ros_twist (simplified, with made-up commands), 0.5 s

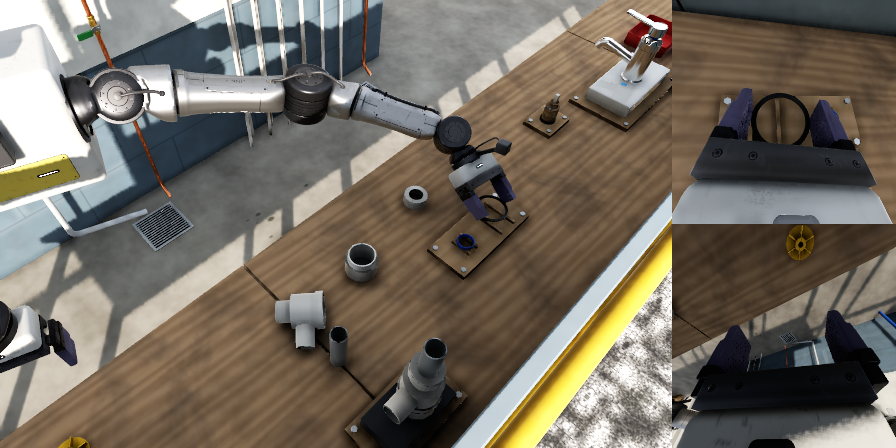R 518 7 233, 0 0 -100, 0 -100 0, 94. L 469 874 78, 87 14 -47, 16 -99 -1, 71. Base. Camera 934 282 901, -55 26 -80, 43 90 0

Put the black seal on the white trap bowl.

right_twist: {linear: {x: 0.000, y: 0.000, z: 0.000}, angular: {x: 0.00, y: 0.00, z: 0.00}}
right_gripper: {position: 0.094}
left_twist: {linear: {x: -0.012, y: -0.252, z: 0.088}, angular: {x: 0.00, y: 0.00, z: -1.38}}
left_gripper: {position: 0.061}
cmd_vel: {linear: {x: 0.000, y: 0.000}, angular: {z: 0.000}}
